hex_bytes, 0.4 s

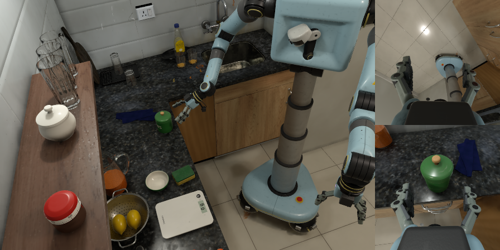R -178 1050 1175, -82 55 -18, -21 0 98, 104. L 392 889 472, 0 100 0, -88 0 47, 104. Camera 1976, -7 69 72, 99 10 0

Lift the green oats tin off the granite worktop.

768806B0F8008008000018007FF800800800800000
